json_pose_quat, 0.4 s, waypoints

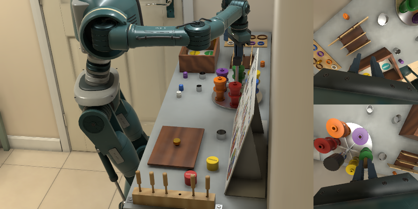R 530 -7 142, 0 0 -100, -29 96 0, 12. L 520 206 141, 0 0 -100, -83 -55 0, 29. Base. Camera 284 -1763 1009, -5 86 -52, 100 1 -8
{"right": {"position": [0.530, -0.007, 0.142], "rotation": [0.002, 0.146, -0.989, -0.002], "gripper": 0.012}, "left": {"position": [0.520, 0.206, 0.141], "rotation": [0.000, -0.881, 0.472, 0.002], "gripper": 0.029}, "base": [0.000, 0.000, 0.000]}

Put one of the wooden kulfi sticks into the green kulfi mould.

{"right": {"position": [0.531, -0.007, 0.139], "gripper": 0.027}}
